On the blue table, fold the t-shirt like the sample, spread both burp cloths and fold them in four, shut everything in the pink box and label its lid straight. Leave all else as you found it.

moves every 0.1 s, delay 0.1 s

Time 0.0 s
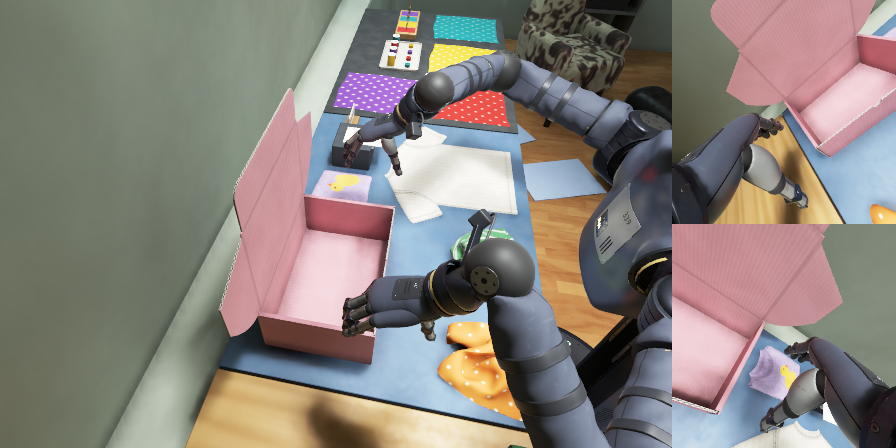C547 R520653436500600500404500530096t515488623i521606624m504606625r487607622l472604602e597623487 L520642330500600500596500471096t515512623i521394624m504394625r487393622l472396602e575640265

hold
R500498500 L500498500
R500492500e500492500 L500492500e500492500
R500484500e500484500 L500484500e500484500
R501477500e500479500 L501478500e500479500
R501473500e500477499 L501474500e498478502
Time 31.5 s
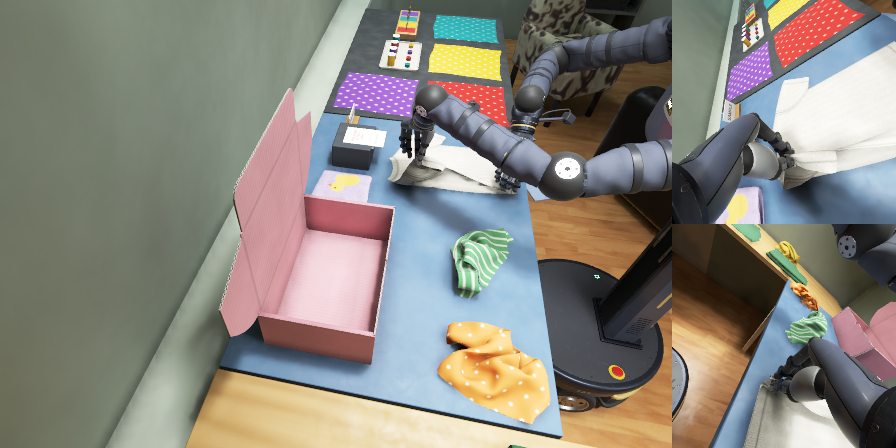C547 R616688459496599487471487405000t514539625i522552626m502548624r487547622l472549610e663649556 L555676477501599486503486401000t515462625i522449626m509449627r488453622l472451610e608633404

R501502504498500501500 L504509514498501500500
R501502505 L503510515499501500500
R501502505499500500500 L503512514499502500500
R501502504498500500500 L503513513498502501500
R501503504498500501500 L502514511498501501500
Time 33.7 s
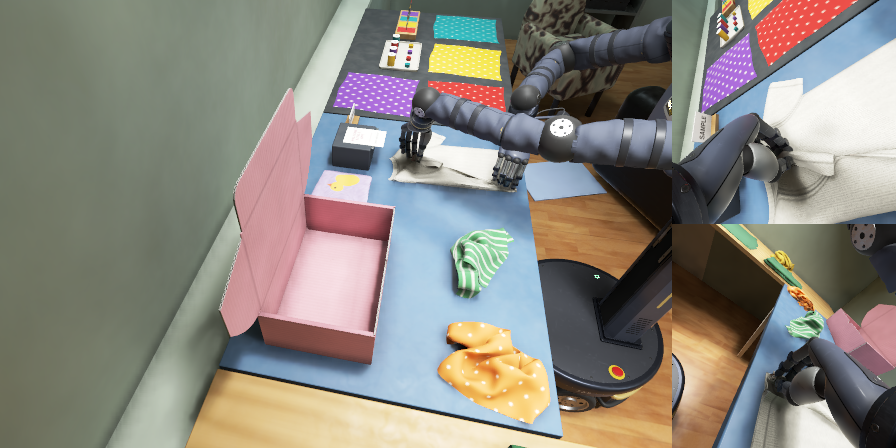C547 R618691466494598480472479406007t515538623i521559626m503560625r487560622l470565611e672650562 L558691493499598479497479402008t515463623i521441626m505440626r487438622l471435611e614629428

R502500509t500487501i500510499m502508500r501509499l502507499 L502499509501500500500t500512500i500490499m499491499r501493499l502494499
R502499509501500499500t500496500i500503499l501503499 L503498510502499500500t500503500i500498500e502494506
R502498509502500499500t500501500m500499500 L503497511502498500500
R501498509 L502497509
R502497509502500500500 L503496508502498500500
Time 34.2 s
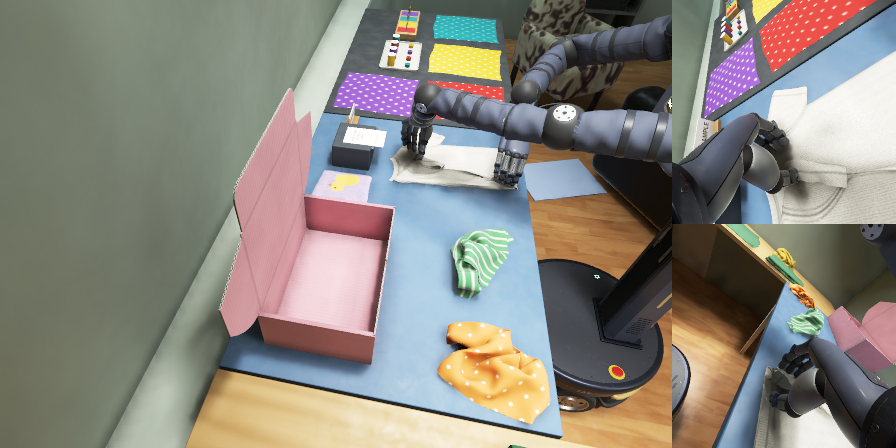C547 R619691471495598482472481406037t515521624i521573625m504573625r488572621l473575609e675648565 L560690499500598481499481402037t515479624i521427625m504427625r488428621l473426610e616626434

R502496508 L502495506502498501500
R501496506502500499500 L501495502502498501500
R501496506502500499500 L501495501502498500500e494500487
R502495506502500499500 L501495500502498500500e493498487
R502494506502500499500 L502493501502498500500e493498486
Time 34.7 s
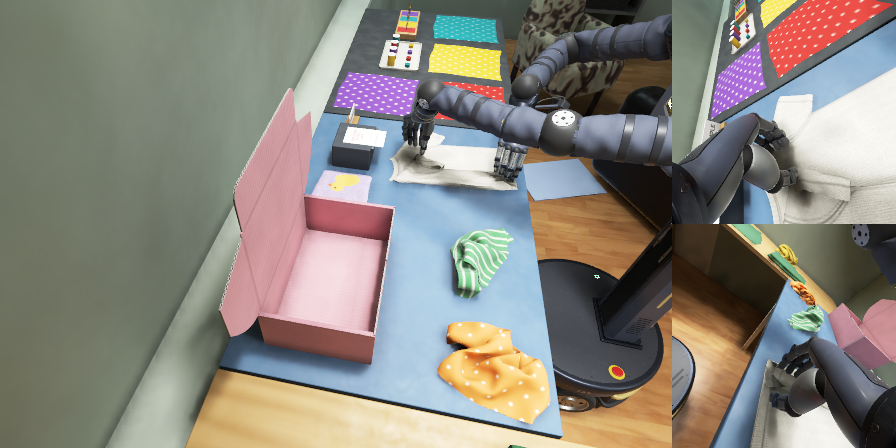C547 R620689475496599485472485405036t515522624i521573625m504573625r488573621l473575609e676646567 L560687501500599484503484401036t515479624i521427625m504427625r488427621l473426610e614627430

R501493506502500499500 L502492500503498500500e492498485
R501493505502500500500 L502492500503498500500
R501492505502500500500 L502492499502498500500
R501491505502500499500 L503492500502498500500
R501490505502500499500 L503491500502498500500
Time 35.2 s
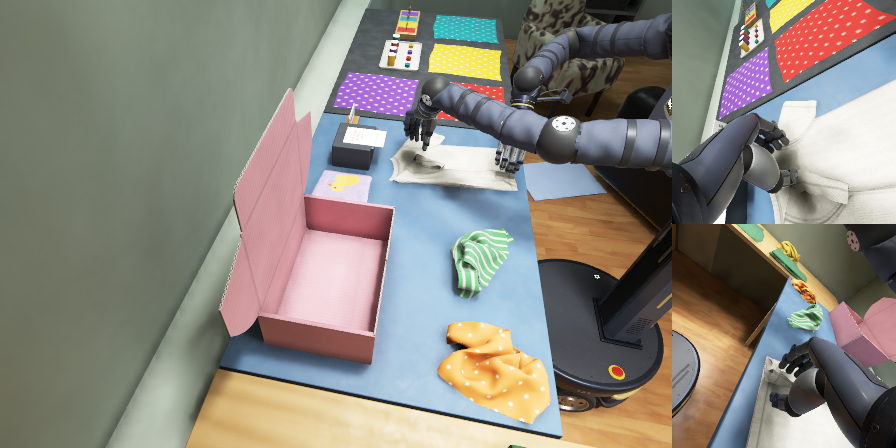C547 R620685479496599489471488405036t515522624i521573625m504573625r488573621l473575609e676643569 L562683501500599488507488401036t515479624i521427625m504427625r488427621l473426610e610626423

R501489504502500499500 L502490499502498500500
R501489503502500499500 L503489499502498500500
R501488502502500499500 L503489498502498500500
R501488502502500500500 L503490499502498500500
L502493499
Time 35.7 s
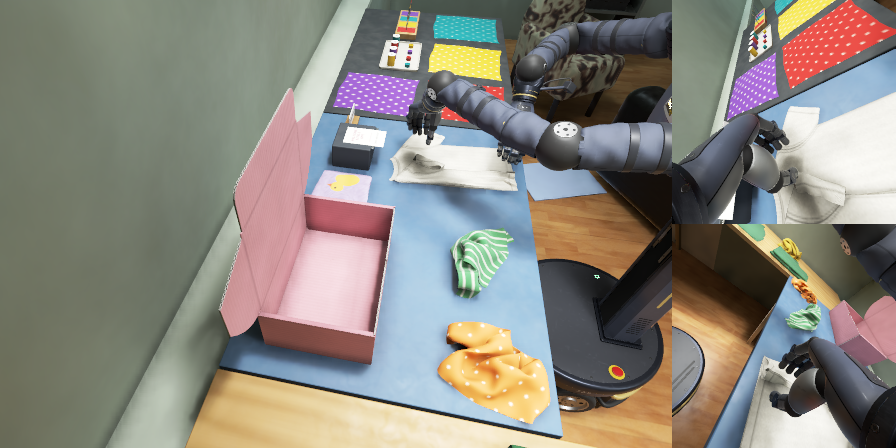C547 R621679481498600492471492405036t515522624i521573625m504573625r488573621l473575609e675640570 L563678501500600492510492401036t515479624i521427625m504427625r488427621l473426610e608625417

R500498501
hold
hold
R500495521501501499500t500497500i500502500m500503500r500503500l500503500 L502496484501501499500t500496500i500504500m500504500r500503500l500503500
R501491542502503499500 L505493468502503499500t501490499m500502500
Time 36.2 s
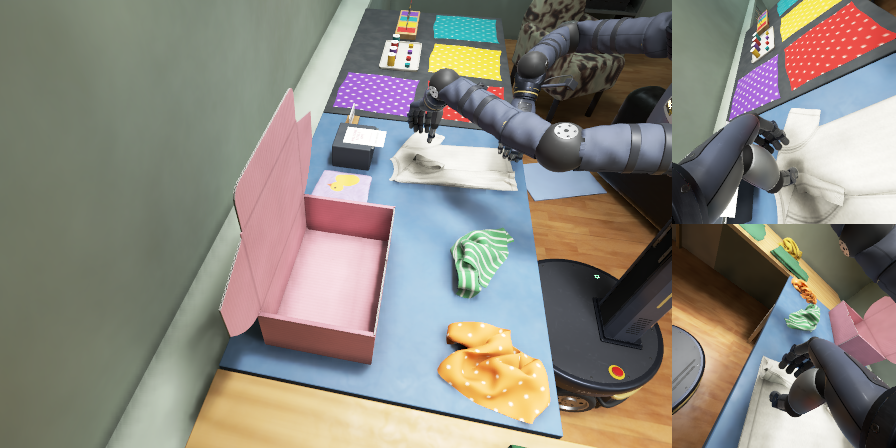C547 R621678482498600493471493404036t515521624i521573625m504573625r488573621l473575609e675639570 L564676501500600493511493401036t515479624i521427625m504427625r488428621l473426610e608624415

R500489550502504499500i500502500m500502500 L507492464502503500500t500497500i500502500m500502500l500501500
R498490548501504499500e527482517 L510492468502503500500t501490498i500505499m500502500l500501500e496499460
R495492546501504499500 L512493472502503499500t499503500i500501500m500501500
R493494543502504499500 L513494475501503499500
R490494538502503499500 L515496478501503499500
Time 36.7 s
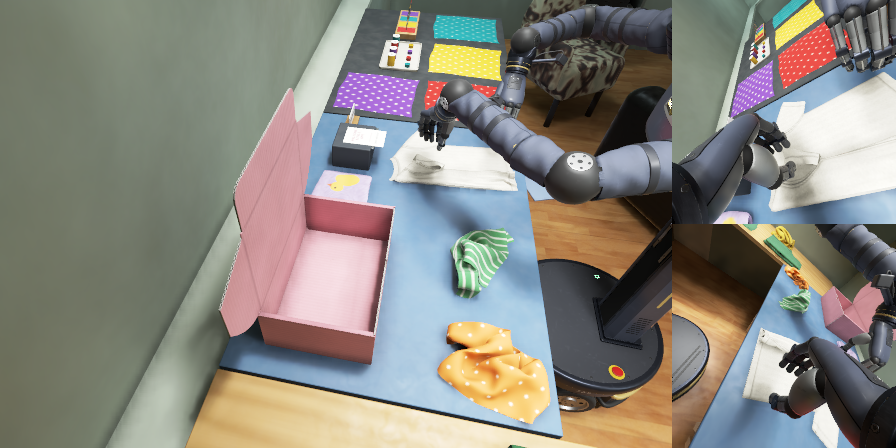C547 R620673508499600496464496407041t515519624i521575625m504575625r488575621l473578609e688631580 L569672483500600497505497400024t515471623i521433625m504431625r488430621l473429610e605625393

R488494534502503500500 L516496481501503499500t500502501i500499500
R486496528502504499500 L518497484502504500500
R483497523502504499500 L520497487502504500500
R480499515502503500500 L522499491
R477500511502502500500 L524500494500501499500
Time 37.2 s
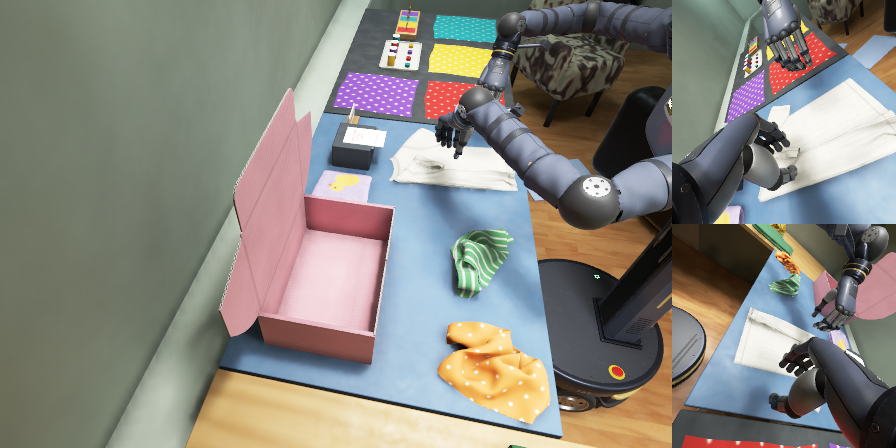C547 R612670524500600499458499409041t515519624i521575625m504575625r488575621l473578609e691628581 L578670475500600500499500400029t515475625i521432625m504431625r488430621l473429610e607626379

R472500508 L530501497500501499500e503499486
R468501508500501500500 L536501501e502498490
R465503508 L540502507e501500495
R462503509e469500485 L543503510
R461505509e468499483 L544504514
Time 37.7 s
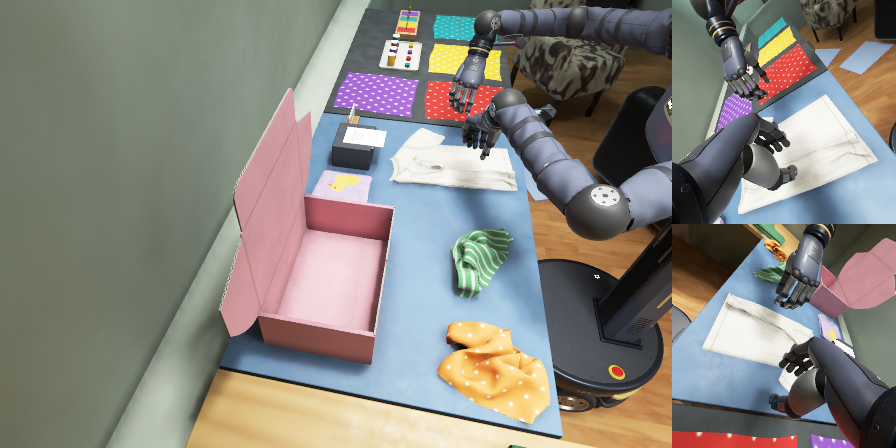C547 R595671529501600500456500410041t515519624i521575625m504575625r488575621l473578609e679630576 L597671476500600500498500400029t515475625i521431625m504431625r488430621l473429610e608626373

R462505509 L543505517
R465506507 L540505519
R467506506 L534506521
R473507504 L525507524
R478508501 L517508526
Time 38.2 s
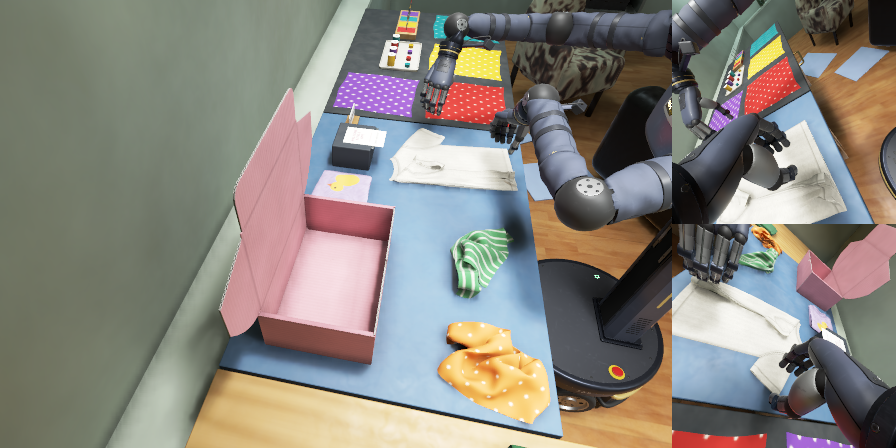C547 R576674533501600500456500410041t515519624i521575625m504575625r488575621l473578609e662630565 L618674486501600500498500400029t515475625i521431625m504431625r488430621l473429610e607629381

R482512498 L512512528
R484516494 L510517529
R487521490 L509521531
R489522489 L508521530
R493514493 L505513519
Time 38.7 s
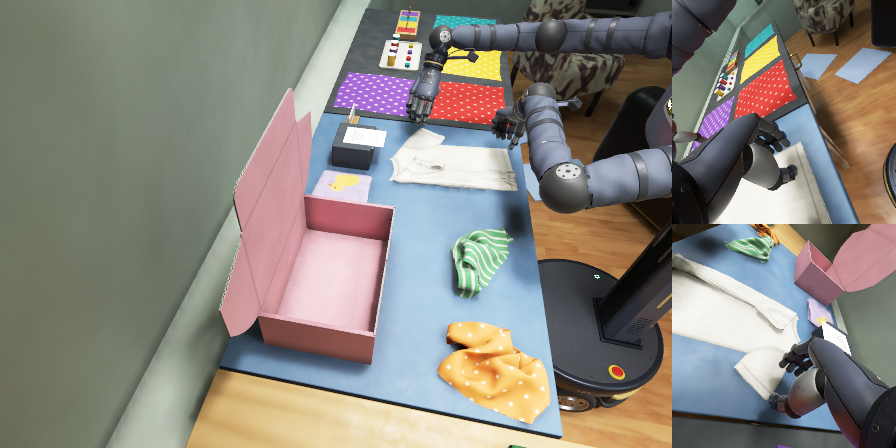C547 R567683530501600500456500410041t515519624i521575625m504575625r488575621l473578609e653632555 L624683502501600500498500400029t515475625i521431625m504431625r488430621l473429610e608635397

R498505497
L500500500
hold
R500501501 L500501500
R499507501 L499507500
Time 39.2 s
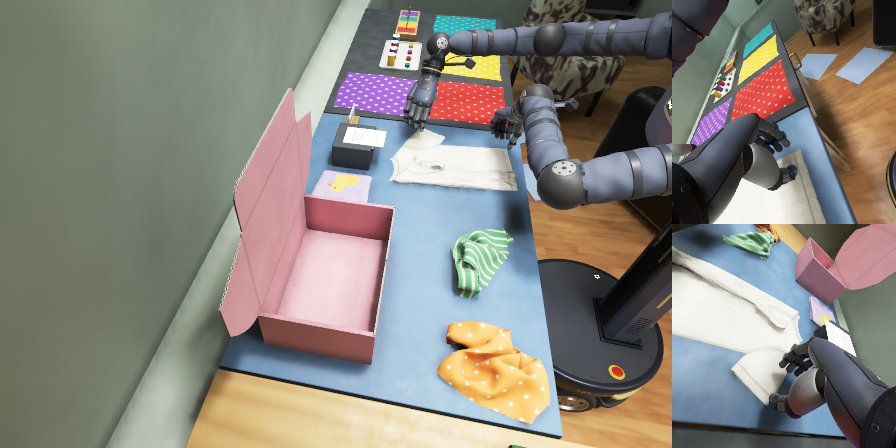C547 R566685528500600500456500410041t515519624i521575625m504575625r488576621l473578609e651633552 L625685505501600500498500400029t515475625i521431625m504431625r488430621l473429610e609637402

R499513500 L499514500501500501500
R499515499 L499517499e502506499
R498514499 L500516499
R499509499 L499509500
R500503500 L500503500
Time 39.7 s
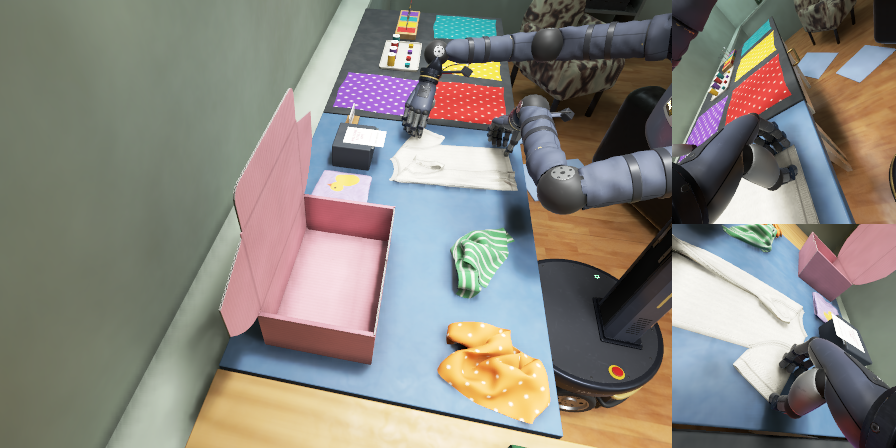C547 R565692529500600500456500410041t515519624i521575625m504575625r488576621l473578609e650635550 L624692505500600501498501400029t515475625i521431625m504431625r488430621l473429610e610640402

hold
hold
hold
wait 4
R500500499 L500501500
R500501499
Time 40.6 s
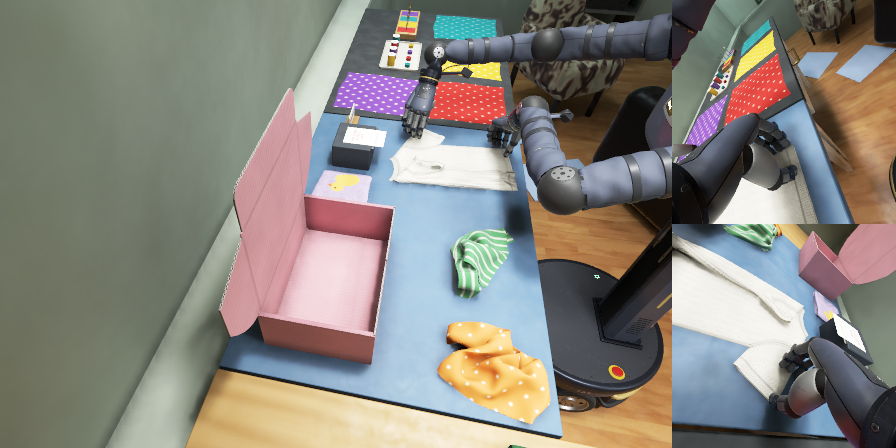C547 R565692529500600500456500410041t515519624i521575625m504575625r488575621l473578609e650636550 L624692505500600501498501400029t515475625i521431625m504431625r488430621l473429610e610640402

R500502500
R500502500 L501501500
R500502500
L500501500
R500501500 L500501500
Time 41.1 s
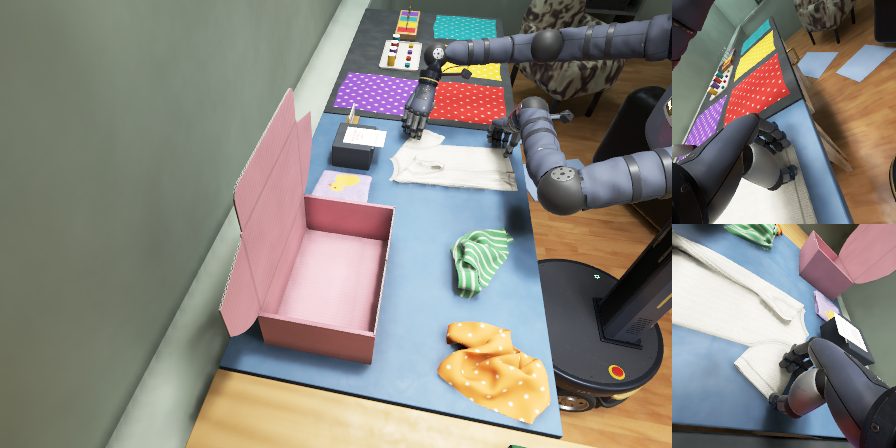C547 R565693529500600500456500410041t515519624i521575625m504575625r488576621l473578609e650636549 L624693505500600501498501400029t515475625i521431625m504431625r488430621l473429610e610640402

R500502500 L500502500
Rt500499500
R500502500
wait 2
R500502500t500504500i500496500m500496500r500496500l500495500 Lt500495499i500503500m500504500r500503500l500504500
R499502499m500495500r500495500l500494500 L500502498t500494500i500504500r500504500
R499503498t500504500i500495500m500495500 L500502497i500504500m500504500r500504500l500505500
R499503497t500504500i500495500m500495500r500495500l500495500 L499502497t500496500i500504500m500504500r500504500l500505500
R499503497i500496500m500495500r500495500l500495500 L499502497t501496500i500504500m500504500r500504500l500506500
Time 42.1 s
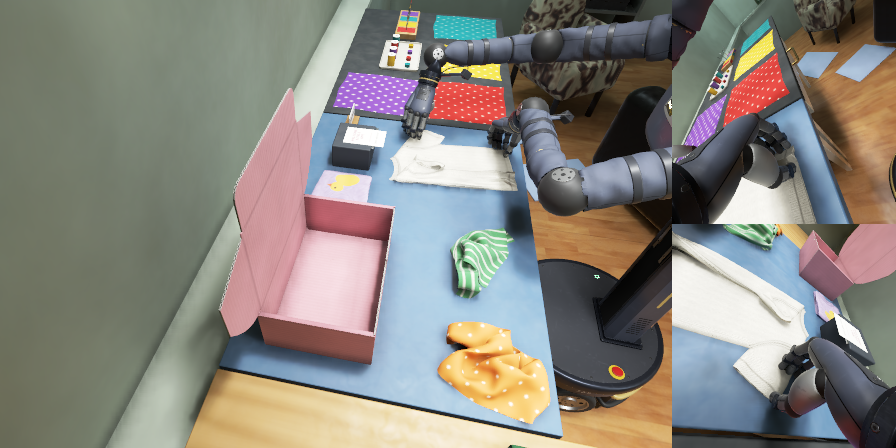C547 R564693528500600500456500410035t515521624i521571625m504571625r488571621l472572609e649636549 L624693504500600501498501400021t514471624i521435625m504435625r488434621l473433610e610641401

R498503498t500504500i500495500m500495500l500495500 L499502497t500496500i500504500m500505500r500504500l500506500
R498504498t500504500i500496500m500495500r500495500l500495500 L499502497t500496500i500504500m500505500r500504500l500506500
R498504497t500505500i500496500m500495500r500496500l500495500 L500503497t500496500i500504500m500505500r500504500l500506500
R499504497t500505500i500495500m500495500r500495500l500495500 L500503497t500496500i500505500m500505500r500504500l500506500
R499504497t500505500i500496500m500495500r500495500l500495500 L499502497t500496500i500505500m500505500r500504500l500506499
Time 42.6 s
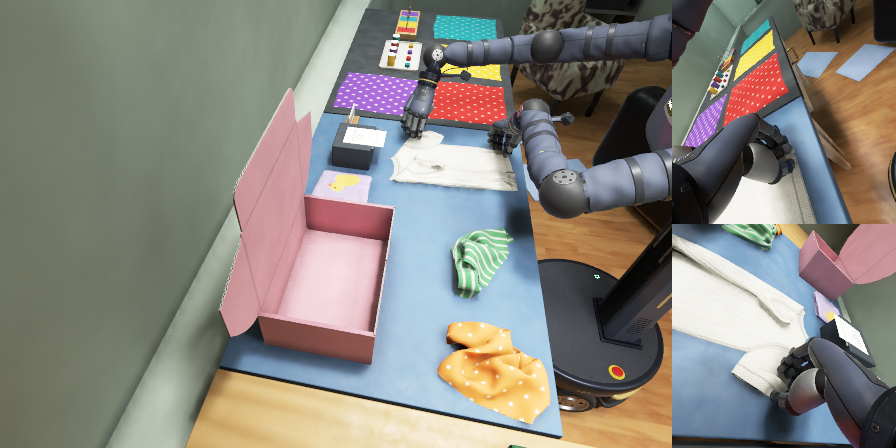C547 R564693526500600500456500410024t515524624i521564625m504563625r488564621l472564609e649636547 L624693503500600501498501400008t515464624i521441625m504442625r488440621l472442610e610641399

R498504498t500506500i500496500m500495500r500495500l500495500 L499502497t500496500i500505500m500505500r500504500l500506499
R498505497t500506500i500495500m500495500r500495500l500495500 Lt500496500i500506500m500505500r500504500l500505500
R498504496t500506500m500495500r500495500l500495500 Lt500495500i500507499m500506500r500504500
R498504496t500507500i500495500m500495500r500495500l500495500 L499503499t501494500i500508498m500506500r500504500
R498504497t501507500i500495500m500495500r500495500l501495500 Lt501495499i500505499m501502499r500506500
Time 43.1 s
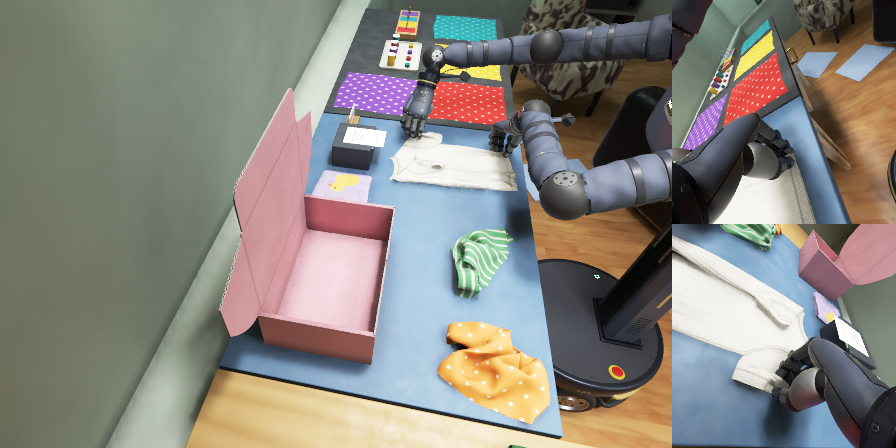C547 R563693525500600500456500410011t514530625i521557625m504555625r488556622l472557609e648636546 L624693502500600501498501400000t514461625i521446627m503448626r488447621l472451609e610641398

R499504498t501507499i500495500m500495500r500495500l501495500 L499503498t502481493i499512496m501506497r500505500
Rt501508500i500495500m500495500r500495500l500496500 Lt504467484i497520491m501510494
Rt501505499i500495499m500495499r500496500l500497500 L499502499t506458476i496525488m501514492
Rt501511497i500495498m500497498 Li496524488m502513493
Rt503527490i499486495m501492496
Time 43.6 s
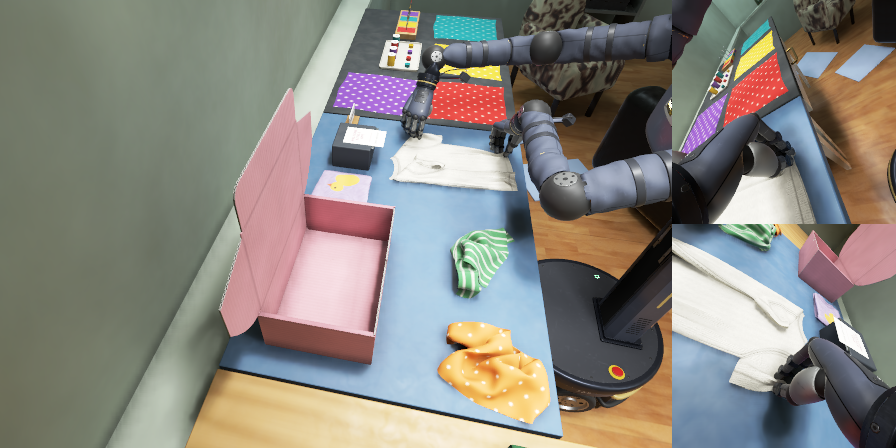C547 R562693524500600500456500410001t514534626i521551626m504550626r488548622l472550609e647636546 L625693502500600501498501400000t514459625i523449626m504449626r488452622l472451609e610641398

R501505501t505540481i498480491m501488494 L499502500
Rt506542477i496478489m501487493
hold
Li497525488
Rt506541478
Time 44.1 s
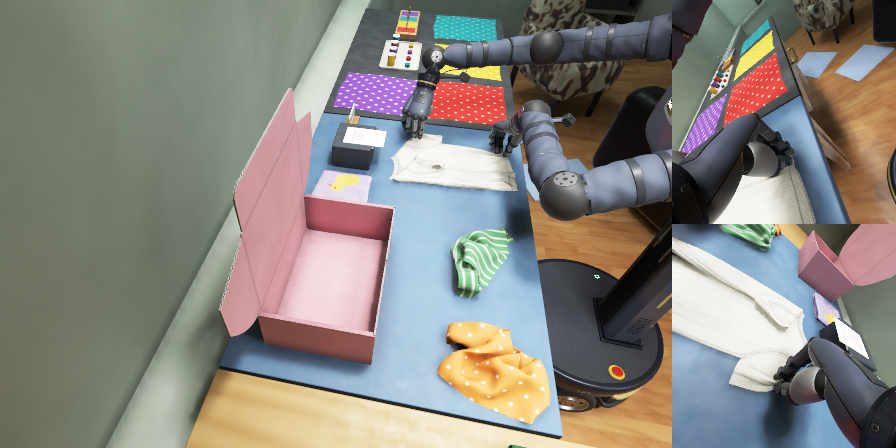C547 R563693524500600500456500410000t514537625i522549625m506550626r488547622l472549609e647636546 L624693502500600501498501400000t513458624i522448626m501449626r488453621l472451609e610641398

R500503501
R500497499i497478489m500486493 L498500500
R500490497 L498498499499501500500
R500485494t506542478 L498497498
R500483493i497477488 L499496498
R500484492 L499495498
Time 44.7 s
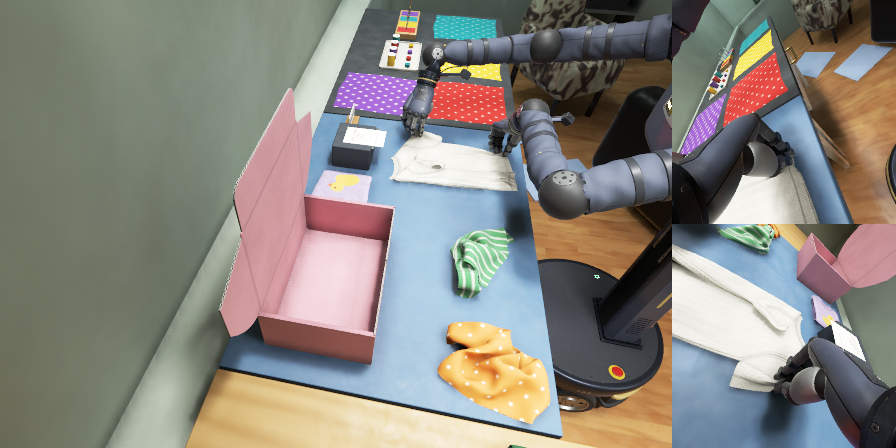C547 R563690522500600500456500410000t513537625i521549625m502549626r488547622l472549609e648635547 L624693501500600500497500400000t513458624i521448626m501449626r488453621l472451609e610640398

R500485491t507542477 L499495498
R499486489501500499500 L499496498501500500500
R499486488502499499500 L500497498502500500500
R499487486503498499500 L500497497502500500500
R498489485503498499500 L500497497502500500500
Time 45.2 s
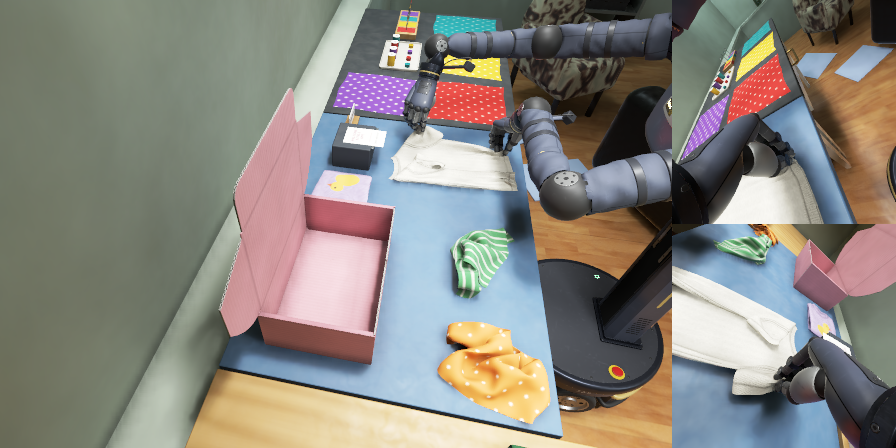C547 R562682517501600502457502410000t513538625i521549625m501549626r488547622l472549609e647632548 L623690500500600502497502400000t513458624i521448626m501449626r488453621l472451609e609639396

R498491484502498499500 L500498497503500500500
R498493485502499499500 L500498497503500500500
R498494484502499499500 L500498496503500500500
R499495483503499499500 L500498496503500499500
R499497482503499498500 L500499495503500499500
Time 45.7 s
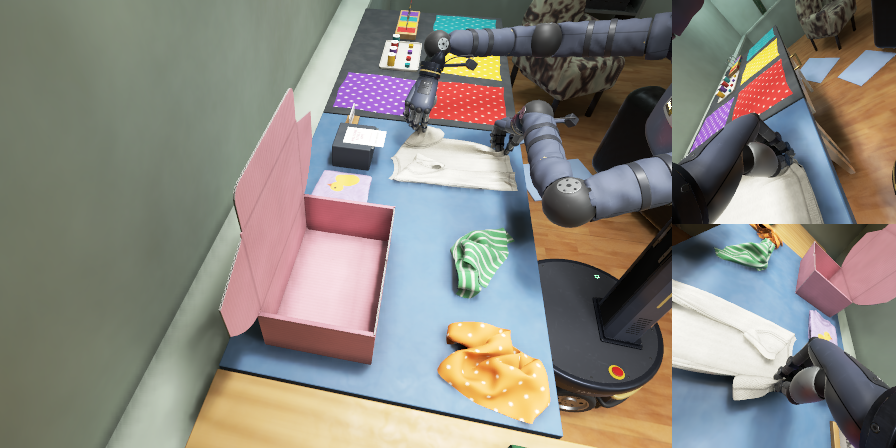C547 R561677509503600506460507409000t513538625i521549625m502549626r488547622l472549609e644629544 L623689499500600507497507400000t513458624i521448626m501449626r488453621l472451609e610640392

R498498482502499499500e493494490 L500499496502500500500
R499499489 L499500497
R500499497501500500500 L500500499501500500500
hold
hold
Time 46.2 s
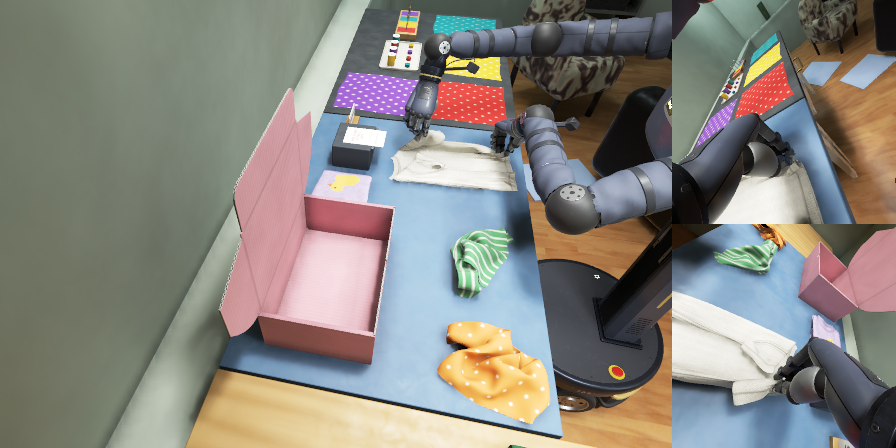C547 R561676502504599510461511409000t513538625i521549625m502549626r488547622l472549609e641627540 L623689497500599510497510401000t513458624i521448626m501449626r488453621l472451609e610641389

hold
hold
hold
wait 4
R499500492500499500500 L500500499
R499500485501498499500 L500500497501499500500
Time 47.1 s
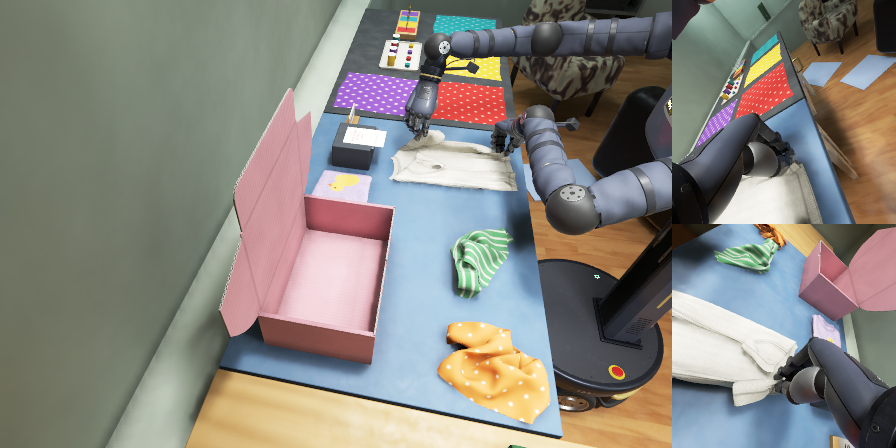C547 R561676502504599510461511409000t513538625i521549625m502549626r488547622l472549609e641627540 L623689497500599510497510401000t513458624i521448626m501449626r488453621l472451609e610641389

R498501482 L500500496502499500500
R498502483502498500500 L500500496502500500500
R499503484502498500500 L500501497502500500500
R499503485501498499500 L501501497502500500500
R498506486501499499500 L501501497502500500500
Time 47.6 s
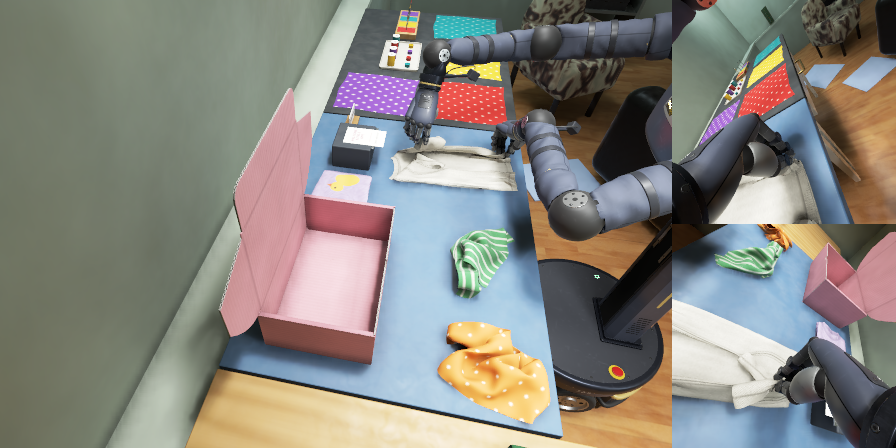C547 R560677493505599513464514408000t513538625i521549625m502549626r488547622l472549609e639627534 L623689495500599514498514401000t513458624i521448626m501449626r488453621l472451609e611642386

R498509486502498500500 L500501497502500500500
R499511487502498500500 L499502497502500500500
R499512489502498499500 L499502497502500500500t507461478
R499513489 L500502497502500500500
R499513490502499499500 L500503497502500500500
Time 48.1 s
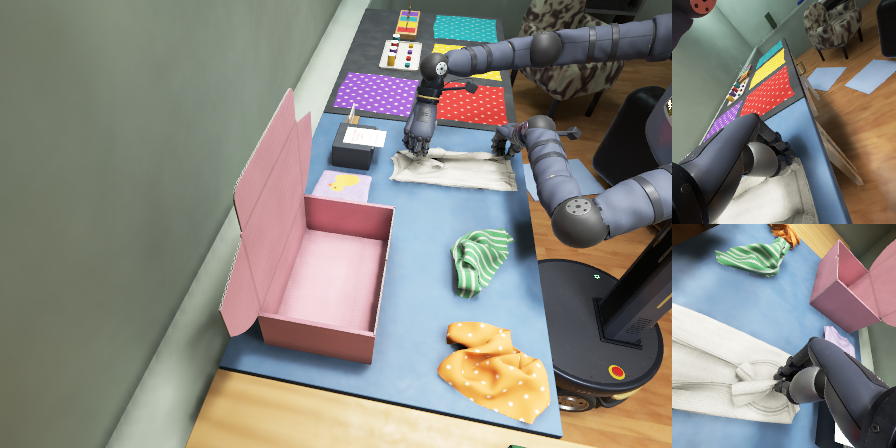C547 R559682487506599516468517407000t513538625i521549625m502549626r488547622l472549609e636628526 L623690494500599517498517402000t513458624i521448626m501449626r488453621l472451609e612643383

R499514491503499500500 L500503497502500500500
R499513493503499500500 L500503497502500500500
R500508496 L500502498
R500503498500499500500
hold
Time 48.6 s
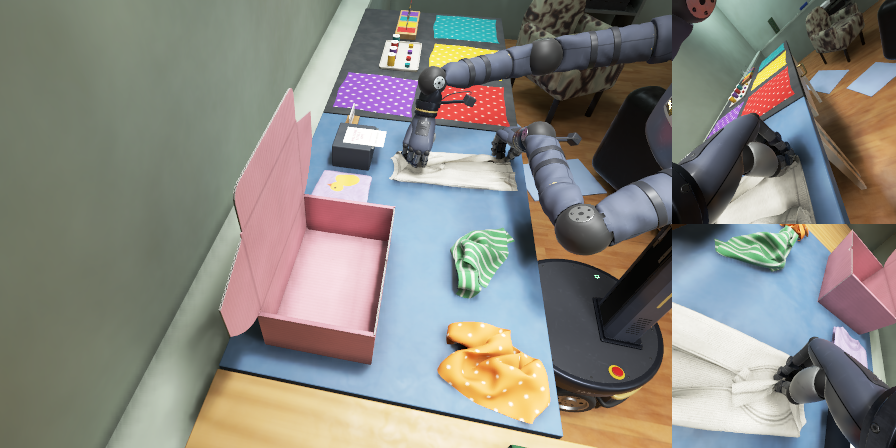C547 R559688483506598520469521407000t513538625i521549625m502549626r488547622l472549609e635629520 L623691493500598520498520402000t513458624i521448626m501449626r488453621l472451609e613645380

hold
hold
R500500497t507538480i497480490m504488493r500501500l500501500 L500500498501500499500t507464480i497522489m504511494r500499501l500498500
R500500494t504521491i499494497m502498497r499507501l499505500 L499500496t504483492i499506497m502501498r499492501l499493501
R500500493t502497498i499512500m502513499r499516502l498517501 L499500495t502510499i499488500m501490498r499483501l499482501
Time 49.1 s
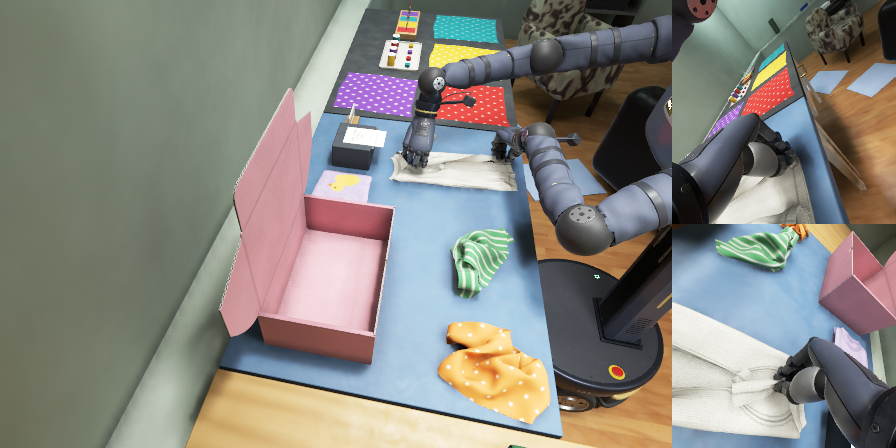C547 R559689482506598519470520407000t513538625i522550625m501550626r488548622l472549609e635629519 L623691492501598521498521402000t514458624i522448626m505449626r488452622l472450609e613645380

R500500493t502486500i499519500m501516500r500520500l500521501 L500500494t501522501i499482500m499484500r499474501l499478500
R499500494500501500500t502483500i499518499m502514499r501513499l501515500 L500499494t501524501i499481500m500485499r501482500l501485499
R499499494m501510500r501508499 L499499494498500500500t500515500i500488499m500487500r501491499
R499497494499502500500t500496500i500503500m501505500l501503499 L498499493497500500500t500504500i500496499m500494500l501496499
R499496495 L498499493497500500500r500500499
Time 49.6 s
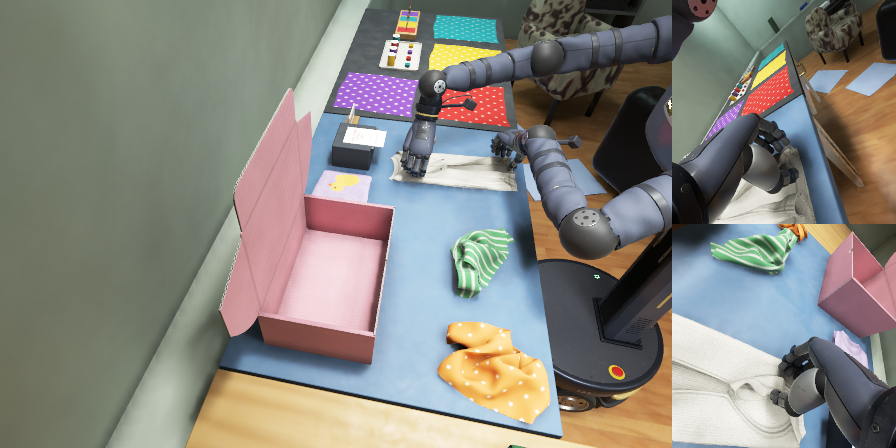C547 R558688479507598519469520407031t516523624i521571625m504569625r488569622l472570610e634629516 L622691489501598519498519402037t515480624i521427626m504429625r488427622l472428609e614644377

R500496496499501501500 L499498494497500500500t500499500i500501500
R500496496498501501500 L499498494497500500500
R501496498498502500500t500501500 L499499495497500500500
R501495500498502500500 L499499496497500500500
R501495501498502501500 L499498496497500500500
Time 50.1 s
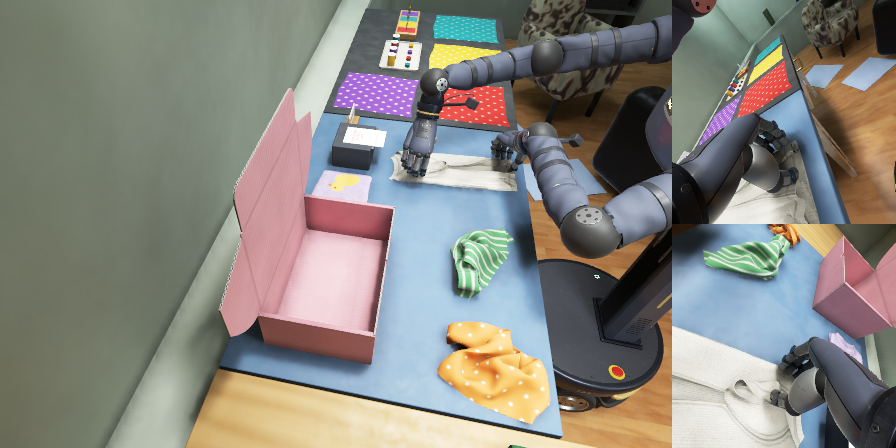C547 R558686477506599516466517408031t515524624i521570625m504570625r488570622l473572609e634629518 L622690485501599514498514401036t515479624i521428625m504428625r488427621l472425609e613641375

R501495500498502501500e501498510 L499498496
R501495500 L499498496498500500500
R501494500499502501500 L499497496497500500500
R501493500498502501500 L498497497497500500500
R502494501498502501500 L499497498498500500500
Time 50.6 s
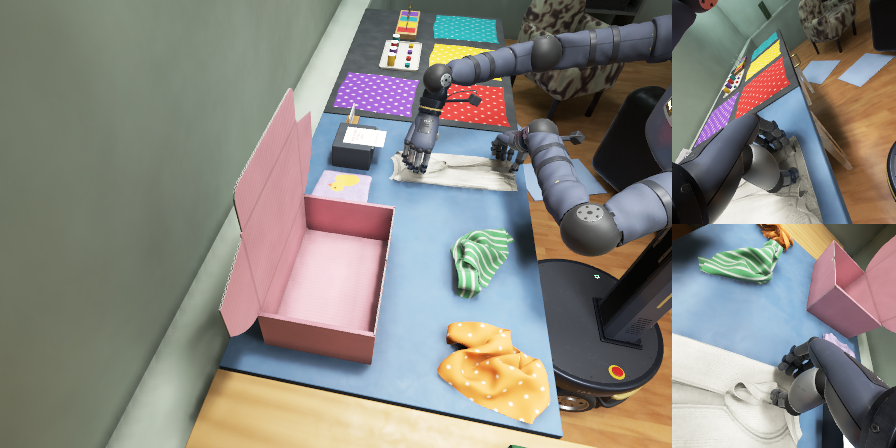C547 R559683477505599513462514408030t515524624i521570625m504570625r488570622l473572609e635629522 L621689483501600509498509400036t515479624i521428625m504428625r488427621l472425609e612639375

R502493501498502500500 L499497498498500500500
R501493500498502500500 L499497497497500500500
R501492500498502501500 L499497497497500500500
R502493501 L499497498498500500500
R502492502499501501500 L499496499498500501500
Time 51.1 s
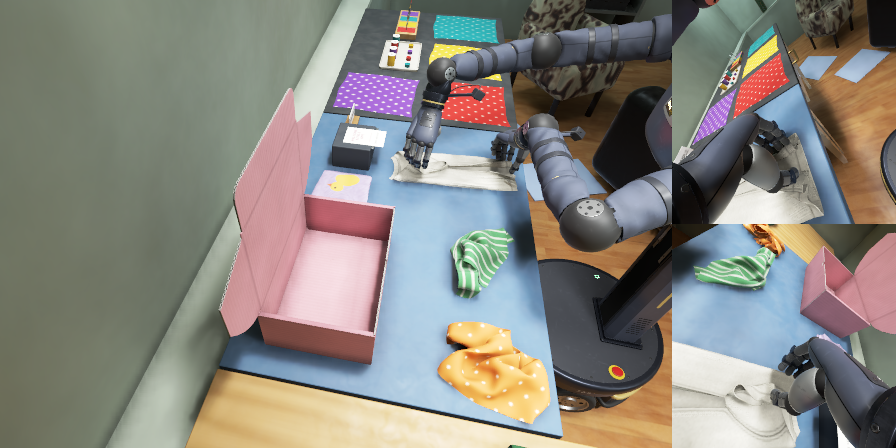C547 R559680477504599509459510409030t515524624i521570625m504570625r488570622l473572609e636629527 L620687481501600505498505400036t515479624i521428625m504428625r488427621l472425609e611637376

R502491502498502501500 L499496499497500501500
R502491502498502501500 L499496499497500500500
R502492501498502500500 L500497499
R501495501 L500498500499500500500
hold
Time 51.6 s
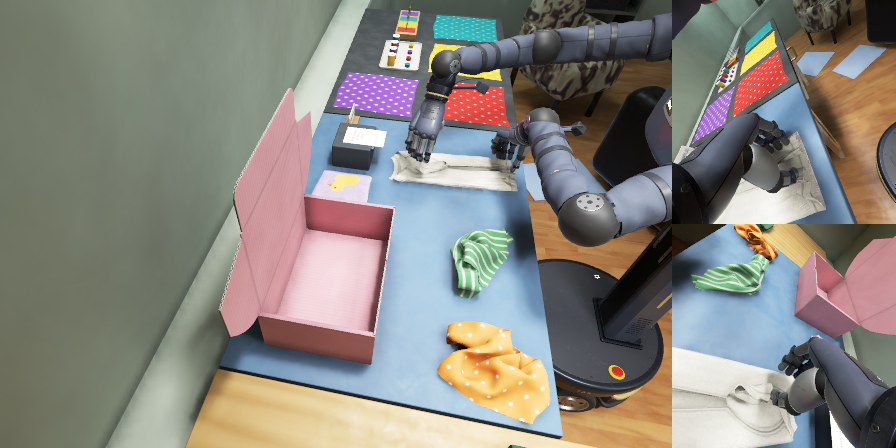C547 R560675478503600506456507411030t515524624i521570625m504570625r488570622l473572609e638629531 L620686481500600501498501400036t515479624i521428625m504428625r488427621l472425609e610635377

hold
hold
R503500508499497501500t500508500i500492500m500491500r500491500l500492500 L499501499t500507500i500493500m500493500r500493500l500494500
R506501516498494501500t500503500i500498500m500499500r500494500l500494500 L498502499
R508502519498493501500t501515496i500492498m500495498r500494500l500494500 L499503500l500494500
R507502517497493501500t499503500i500495500m500494500r500495500l500495500 L499503500
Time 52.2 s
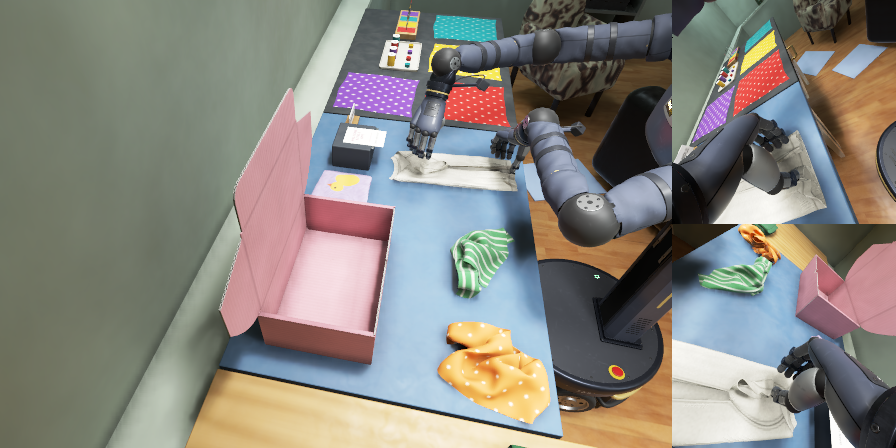C547 R562675481502600505460505409021t516529624i521565625m504565626r488564622l473566609e639629534 L619686481500600501498501400046t515484624i521423625m504422625r488422621l472421609e610635377

R506504516497493501500t499501501i500497500m500496500l500495500 L499503499
R506504514498493501500t499498502i500498501m500496501 L499503499e499496500
R505505513499495501500t500502501i500497500 L499504500e499497501
R504508512499497500500t501513496i500492498m500495499 L499504500e500500501
R504512512t500502500i500498500m500499500 L500505500e501503501
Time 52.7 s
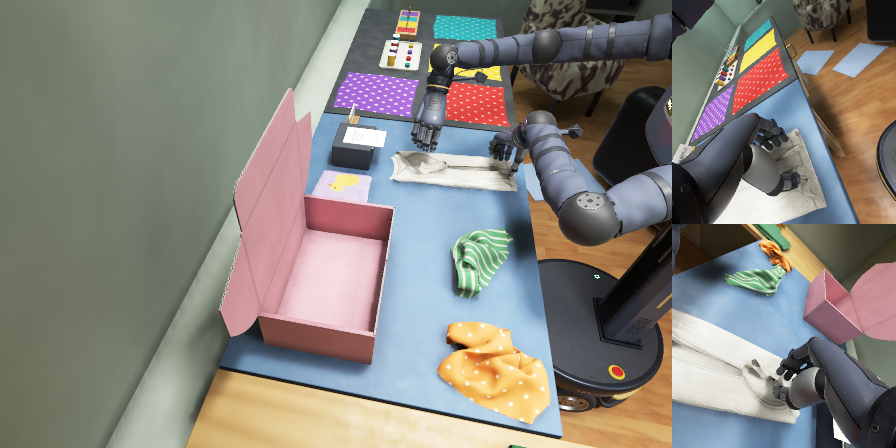C547 R565677489500600501471501404011t515533625i521560625m504560626r488559622l472561609e642632539 L619688480500600501498501400050t515486624i521421625m504421625r488420621l472418609e610634377

R503514510 L499505500e501503501
R502516506m500501500 L500505500e501503501
R502516502 L500505500499500500500e501503501
R501516497 L500506500
R499515494 L500506500
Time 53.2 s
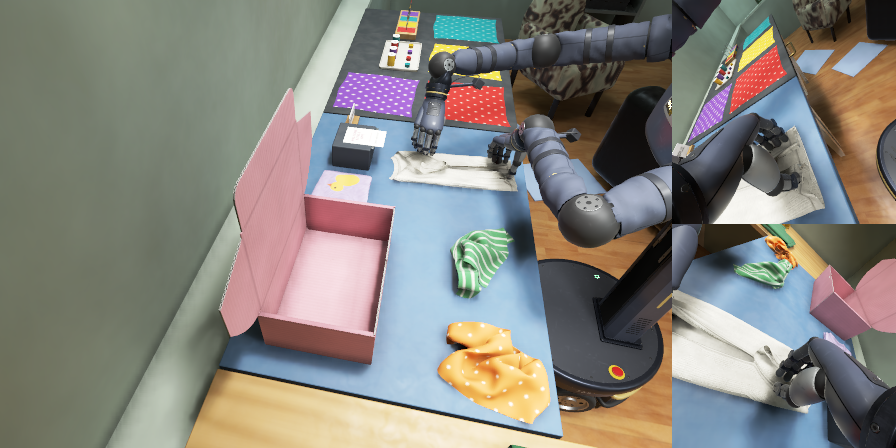C547 R566685493500600500472500404007t515536624i521558625m504558625r488559622l472561609e644636541 L618691481500600500498500400050t515486624i521421625m504421625r488420621l472418609e610636377

R499510495 L501504499
hold
hold
hold
R500499495
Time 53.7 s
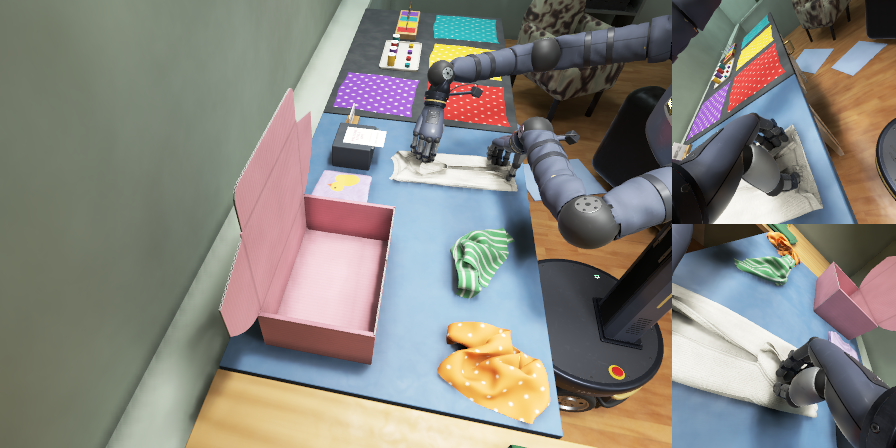C547 R566689492500600500472500404007t515535625i521558625m504558625r488559622l472561609e644638539 L619692480500600500498500400050t515486624i521421625m504421625r488420621l472418609e610637377

R499498489
R499498485
R499499486499499500500
R499500486
R499500487
